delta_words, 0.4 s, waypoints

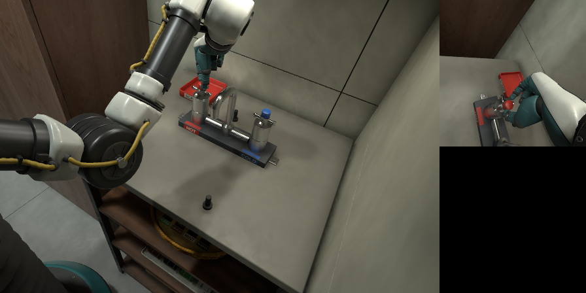R -4 354 589, 0 100 0, -24 0 97, 13, tips 15 28 125, 15 67 126, 6 44 75, -10 40 67, -21 39 60. Base. Camera 500, 8 70 71, 99 -11 0

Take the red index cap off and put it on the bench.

R down 8 tipaway 0 close 13t502519495i503481495m500500498r500500498l500500498 B500500500
